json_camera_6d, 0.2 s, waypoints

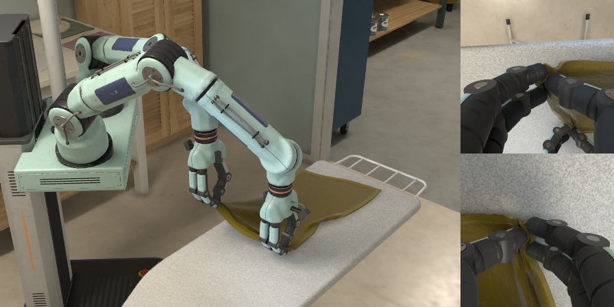R 128 246 1686, 2 86 51, -67 39 -63, 0, tips 0 -24 174, 15 -3 175, -15 -3 175. L -52 124 1724, 5 91 41, 67 -34 66, 0, tips 0 22 175, 15 2 176, -15 2 176. Camera 1950, 0 -87 -49
{"right": {"position": [0.128, 0.246, 1.686], "rotation": [0.742, 0.330, -0.584, -0.670, 0.389, -0.632], "gripper": 0.000, "thumb": [0.000, -0.024, 0.174], "index": [0.015, -0.003, 0.175], "middle": [-0.015, -0.003, 0.175]}, "left": {"position": [-0.052, 0.124, 1.724], "rotation": [-0.740, -0.241, 0.628, 0.670, -0.340, 0.660], "gripper": 0.000, "thumb": [0.000, 0.022, 0.175], "index": [0.015, 0.002, 0.176], "middle": [-0.015, 0.002, 0.176]}}

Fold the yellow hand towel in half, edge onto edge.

{"right": {"position": [0.125, 0.233, 1.671], "rotation": [0.742, 0.332, -0.582, -0.671, 0.372, -0.642], "gripper": 0.000, "thumb": [0.000, -0.001, 0.165], "index": [0.015, -0.020, 0.166], "middle": [-0.015, -0.018, 0.166]}, "left": {"position": [-0.055, 0.124, 1.722], "rotation": [-0.740, -0.244, 0.627, 0.670, -0.347, 0.656], "gripper": 0.000, "thumb": [0.000, -0.004, 0.164], "index": [0.015, 0.019, 0.166], "middle": [-0.015, 0.019, 0.166]}}
